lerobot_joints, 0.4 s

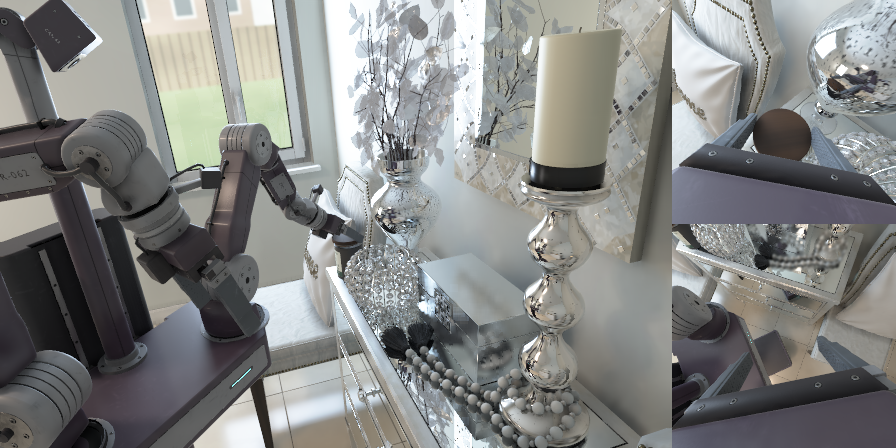R joints -26 -14 100 15 82 128, 269 -8 352, 9 32 -94, 98 -21 2, 110. L joints 100 26 121 134 23 30, 46 701 137, 16 75 -64, 98 -21 0, 90. Torso joints 612. Camera 698 -363 672, -50 78 -37, 86 51 -10
{"right_j1.pos": -26.3, "right_j2.pos": -14.5, "right_j3.pos": 99.7, "right_j4.pos": 14.8, "right_j5.pos": 81.8, "right_j6.pos": 127.9, "right_grip.pos": 100, "left_j1.pos": 99.7, "left_j2.pos": 26.4, "left_j3.pos": 121.4, "left_j4.pos": 133.7, "left_j5.pos": 22.9, "left_j6.pos": 29.8, "left_grip.pos": 82, "t1.pos": 611.6}

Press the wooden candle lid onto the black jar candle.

{"right_j1.pos": -26.4, "right_j2.pos": -14.5, "right_j3.pos": 99.6, "right_j4.pos": 14.7, "right_j5.pos": 81.8, "right_j6.pos": 128.0, "right_grip.pos": 100, "left_j1.pos": 99.4, "left_j2.pos": 26.5, "left_j3.pos": 121.5, "left_j4.pos": 134.4, "left_j5.pos": 22.8, "left_j6.pos": 29.3, "left_grip.pos": 65, "t1.pos": 611.6}
